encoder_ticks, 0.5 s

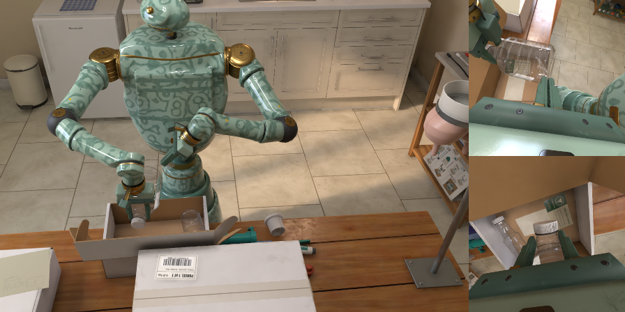R joints 86 24 -92 81 114 -100 89, 523 -120 217, 0 0 -100, -2 -100 0, 45. L joints 65 30 -67 122 97 -79 16, 364 -37 306, 1 -67 -74, -100 -1 -1, 2. Torso joints 388. Base. Camera 1565 87 1285, -78 7 -63, 8 100 1
3028,2326,1001,2969,3344,911,3060,45,2783,2387,1288,3432,3155,1151,2227,2,388,0,0,2048

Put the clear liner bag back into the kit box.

3025,2329,1003,2971,3336,913,3047,30,2803,2421,1296,3485,3183,1142,2260,0,388,0,0,2048
